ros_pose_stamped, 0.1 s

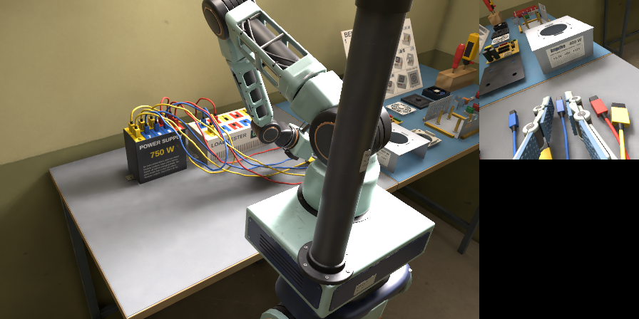R 332 -338 31, -18 -84 -51, -98 21 0, 22. Base. Camera -370 523 717, 67 -49 -55, -56 -82 4
pose: {position: {x: 0.3322, y: -0.3377, z: 0.0310}, orientation: {x: 0.547, y: -0.674, z: 0.313, w: 0.385}}
gripper: {position: 0.0217}
base: {forward: 0.0000, left: 0.0000, turn_left: 0.000}

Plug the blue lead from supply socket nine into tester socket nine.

pose: {position: {x: 0.3332, y: -0.3379, z: 0.0206}, orientation: {x: 0.548, y: -0.674, z: 0.313, w: 0.385}}
gripper: {position: 0.0212}
base: {forward: 0.0001, left: 0.0000, turn_left: 0.000}
